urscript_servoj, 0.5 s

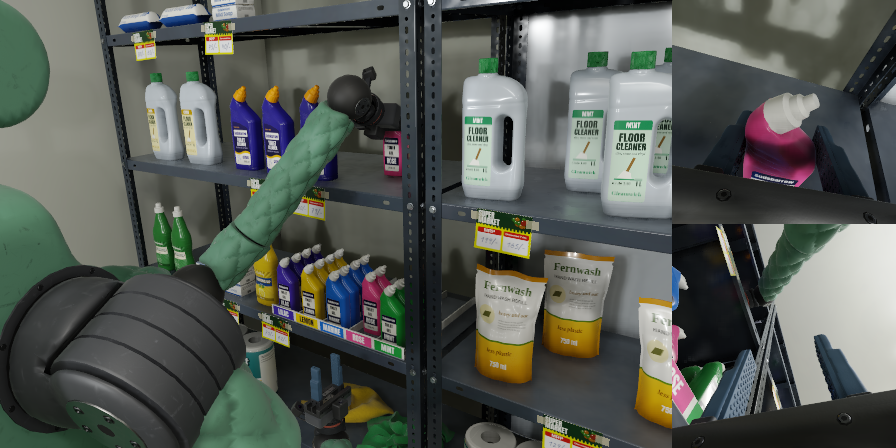R joints 23 16 -46 73 27 100 39, 706 -91 -2, 0 0 100, -97 26 0, 55. L joints 66 -10 -32 85 2 -86 27, 967 -181 471, 88 -18 -44, -21 -98 0, 55. Torso joints 693. Base. Camera -236 -583 642, 86 41 -29, 41 -91 -6
servoj([0.3953, 0.2754, -0.7987, 1.2825, 0.4656, 1.7474, 0.6757]) # right
rq_move(127) # right
servoj([1.1489, -0.1707, -0.5575, 1.4852, 0.0294, -1.5025, 0.4701]) # left
rq_move(128) # left
set_torso([0.693])
set_base([0.000, 0.000, 0.0000])

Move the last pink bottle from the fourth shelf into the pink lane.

servoj([1.0842, -0.1484, -0.5610, 1.7661, 0.0247, -1.7329, 0.4705]) # left
rq_move(151) # left
set_base([0.000, 0.000, -0.0001])
